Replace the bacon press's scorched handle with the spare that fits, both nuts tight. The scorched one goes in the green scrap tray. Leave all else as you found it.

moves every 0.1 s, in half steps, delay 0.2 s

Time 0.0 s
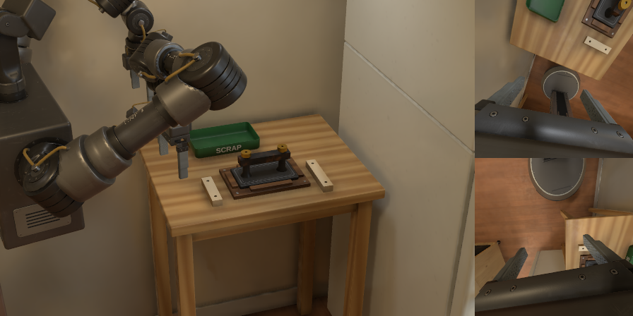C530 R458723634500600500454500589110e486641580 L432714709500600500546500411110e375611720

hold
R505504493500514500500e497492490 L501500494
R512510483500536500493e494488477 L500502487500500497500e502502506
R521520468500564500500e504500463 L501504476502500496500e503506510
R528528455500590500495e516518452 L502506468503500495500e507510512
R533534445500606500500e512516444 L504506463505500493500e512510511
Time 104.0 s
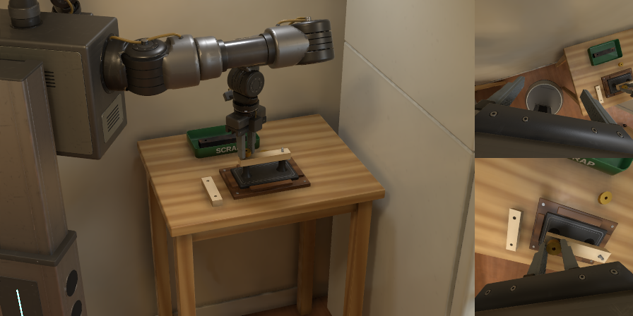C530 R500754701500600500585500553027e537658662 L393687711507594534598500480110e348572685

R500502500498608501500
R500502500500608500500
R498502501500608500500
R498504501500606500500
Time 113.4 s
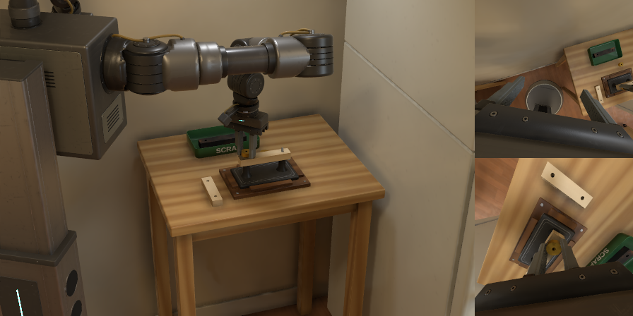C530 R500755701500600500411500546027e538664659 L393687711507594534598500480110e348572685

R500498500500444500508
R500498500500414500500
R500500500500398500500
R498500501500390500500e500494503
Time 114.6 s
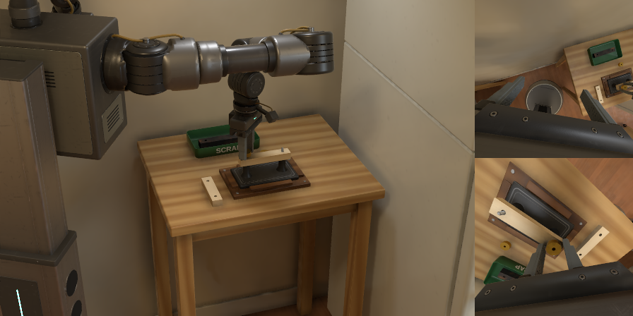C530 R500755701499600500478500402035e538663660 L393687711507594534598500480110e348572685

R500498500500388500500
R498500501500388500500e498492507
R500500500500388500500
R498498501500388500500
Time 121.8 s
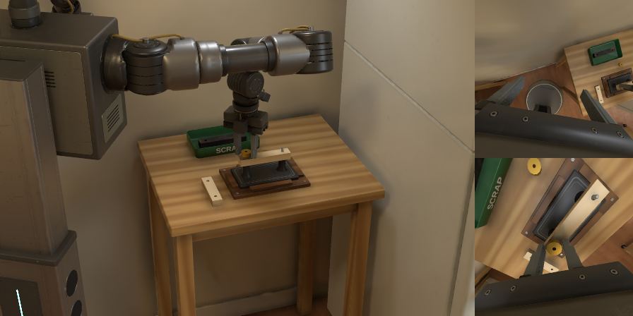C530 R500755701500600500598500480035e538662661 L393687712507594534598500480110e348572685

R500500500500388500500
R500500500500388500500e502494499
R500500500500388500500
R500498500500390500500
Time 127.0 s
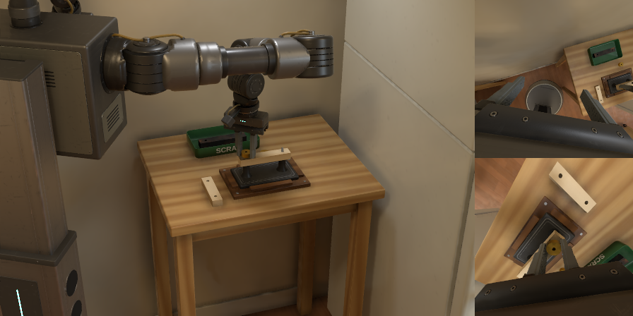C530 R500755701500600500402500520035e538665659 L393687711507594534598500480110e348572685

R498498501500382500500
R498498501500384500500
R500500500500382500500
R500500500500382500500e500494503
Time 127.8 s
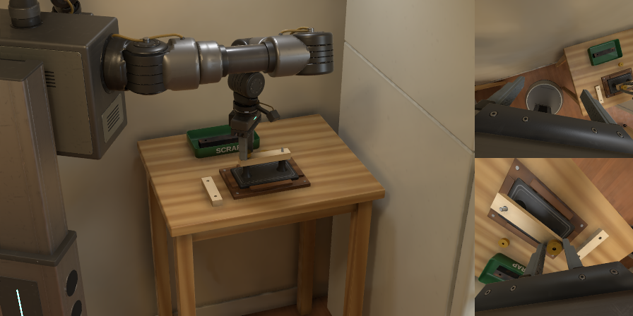C530 R500755701500600500486500401035e538664660 L393687711507594534598500480110e348572685

R500500500500382500500
R500500500500382500500
R500500500500384500500
R500500500500384500500e502496499
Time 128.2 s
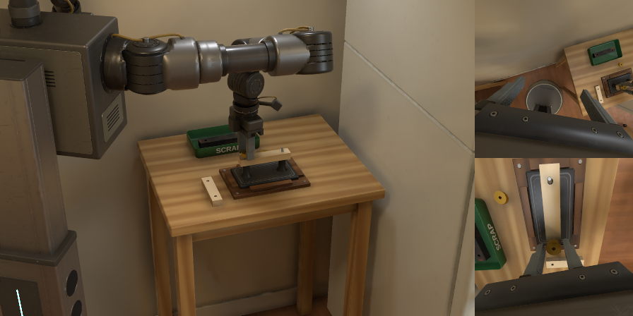C530 R500755701500600500564500423035e538663661 L393687711507594534598500480110e348572685

R500498500500382500500
R500498500500384500500
R500500500500382500500e500490503
R500500500500384500500
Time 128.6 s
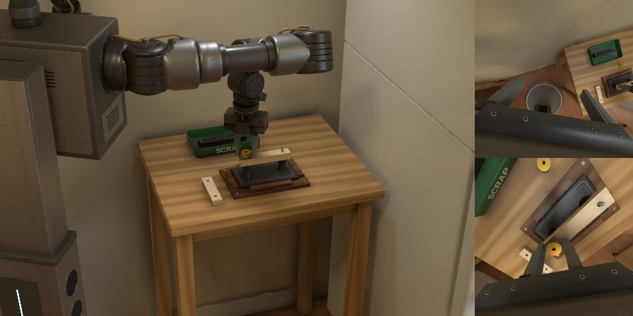C530 R500755701500600500600500506035e538663661 L393687711507594534598500480110e348572685

R500500500500384500500
R499500498500382500500
R499500498500386500500
R500500500500402500500
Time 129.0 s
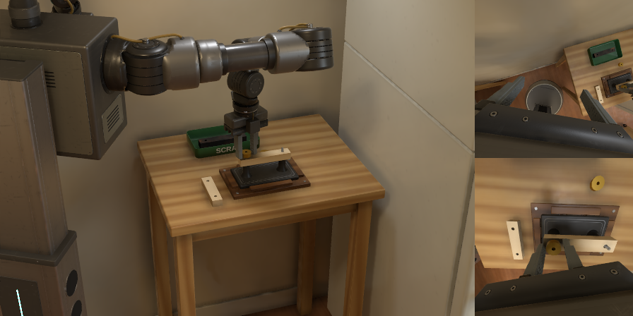C530 R500755701500600500571500570035e538662661 L393687712507594534598500480110e348572685

R500500500500426500481
R500500500500482500500e498494504
R498498501500538500500
R500498500500584500500
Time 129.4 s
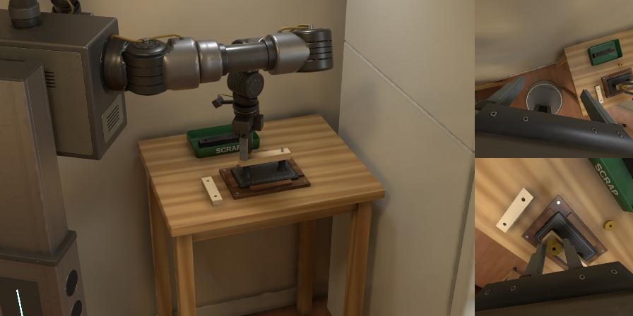C530 R500755701500600500517500598034e538661661 L393687711507594534598500480110e348572685

R500498500500606500500
R500498500500616500500
R500498500500618500500e500502500
R500498500500618500500
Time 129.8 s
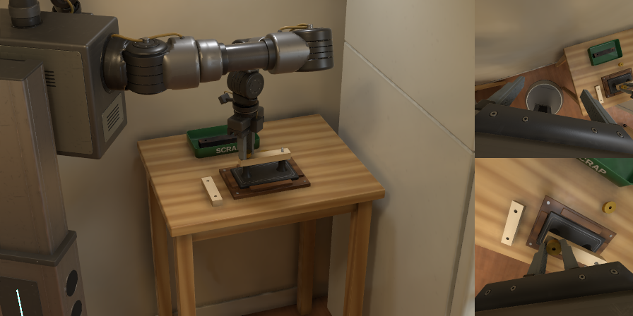C530 R500755701500600500570500571027e538662661 L393687712507594534598500480110e348572685

R498498501500618500500
R498498501500616500500e502496499
R500498500500618500500
R500498500500618500500
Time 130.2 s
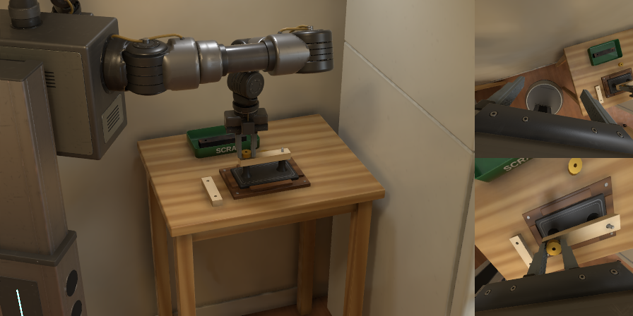C530 R500755701500600499599500486027e538662661 L394686711507594534598500480110e348572685

R500498500500616500500
R500498500500618500500
R500498500502616499500e500498500
R500498500502602499500
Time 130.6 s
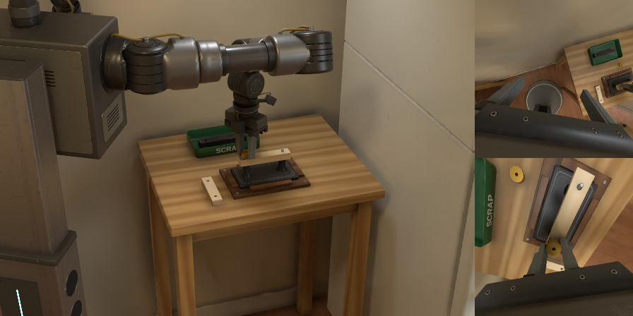C530 R500755701500600500556500417027e538663660 L393687712507594534598500480110e348572685

R500498500500586500500
R500498500500576500500
R500498500500570500500
R500498500500568500500
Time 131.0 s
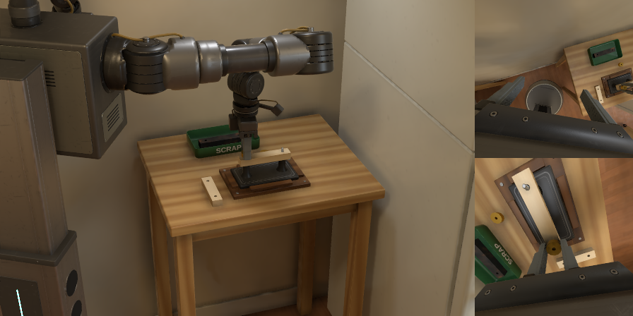C530 R500755701500600500501500400027e538664660 L393687712507594534598500480110e348572685

R500498500500570500500
R500498500500570500500e502496499
R500500500500474500500
hold
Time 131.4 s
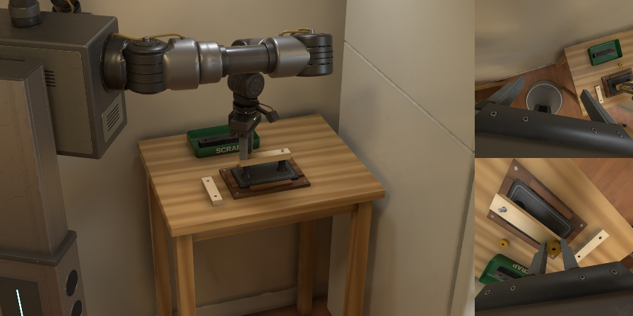C530 R500755701500600500454500411027e538664660 L393687712507594534598500480110e348572685

hold
hold
hold
R499502498500526500500
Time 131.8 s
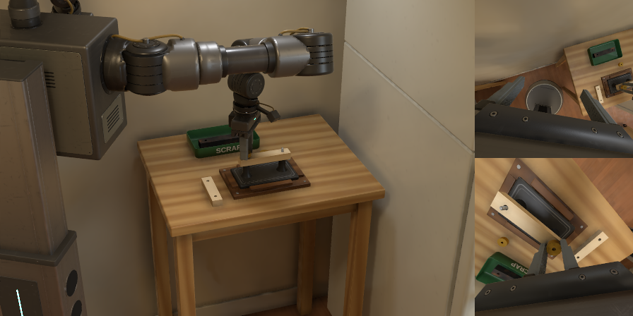C530 R500755701500600500469500405027e538664660 L393687711507594534598500480110e348572685

R499502498500552500500
R500502500500562500500
R500502500500554500500
R500502500500534500500
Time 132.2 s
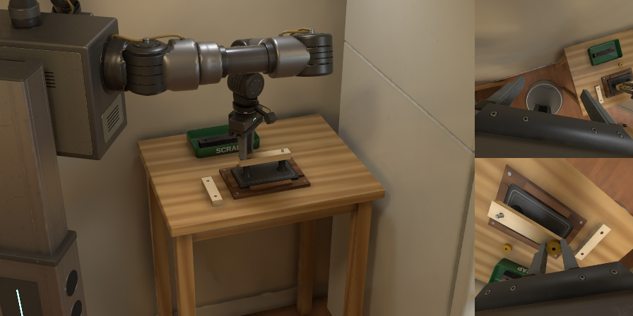C530 R500755701500600500442500418027e538664660 L393687712507594534598500480110e348572685

R500502500500516500500
hold
hold
R502502499500502500515
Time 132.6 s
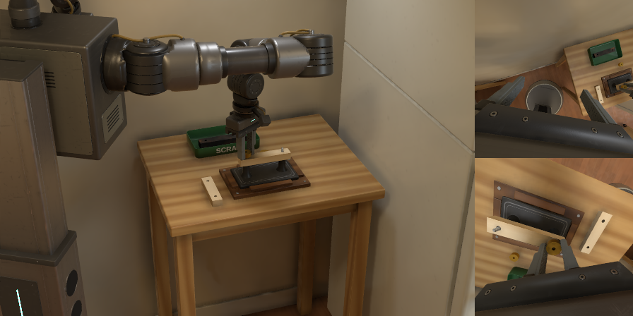C530 R500755701500600500434500425027e538665660 L393687711507594534598500480110e348572685

hold
hold
R500500500
R498496501500498500500
R498478501500486500500e500480503
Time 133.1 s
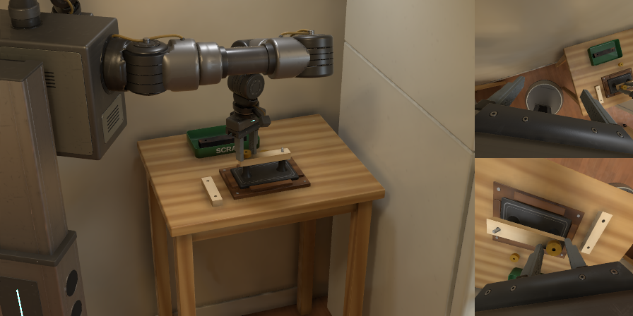C530 R500756701500600500434500425042e538665660 L393687711507594534598500480110e348572685

R501460504500470500500e501460504
R508452527500440500500e497446515
R518460552500412500500e490458529
R529476582500396500500e484476544
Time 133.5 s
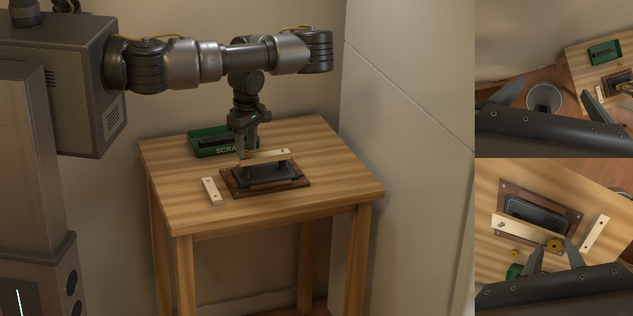C530 R500750701500600500445500416042e538658661 L393687711507594534598500480110e348572685

R535494595499392498500e478490556
R538500603500392500500e471490566 Le500498500
R537504601500390500503e466488570
R532522585502388499500e467498562
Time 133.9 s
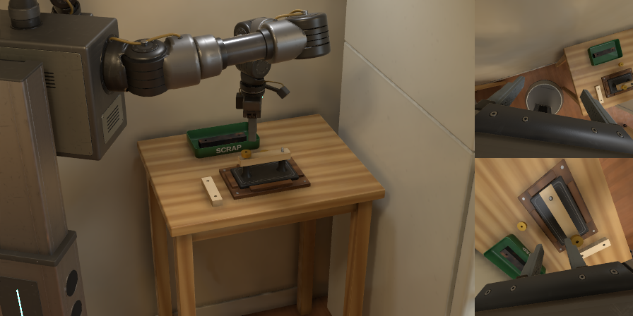C530 R506746718500600500515500401042e533654672 L394687712507594534598500480110e348572685

R524546565502388499506e468512556 Le500502500
R515566542502392499500e472524545
R507574522502404499500
R504576505500424500500
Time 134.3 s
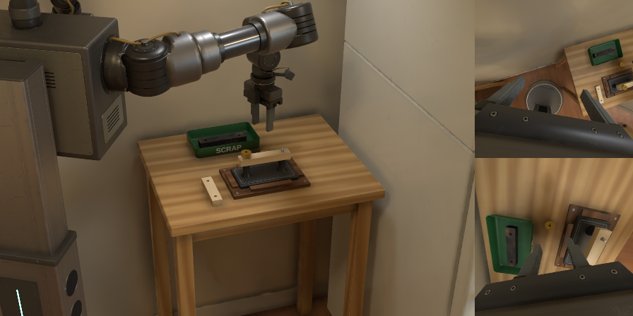C530 R512754735500600500585500448048e526655684 L393686712507594534598500480110e348572685

R502560499501444502500
R499540498503470500500
R499524498502490499503
R498512501
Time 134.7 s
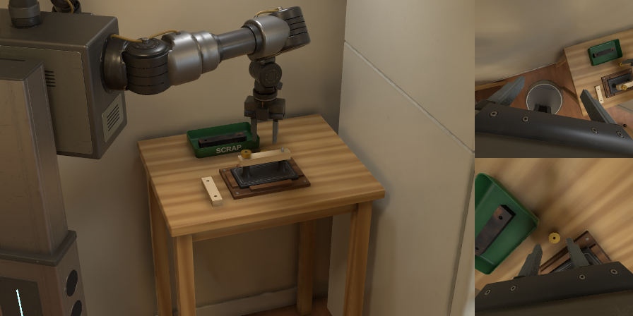C530 R513766736499600499599501486048e524661687 L393687712507594534598500480110e348572685

R499504498500500500500
hold
hold
hold
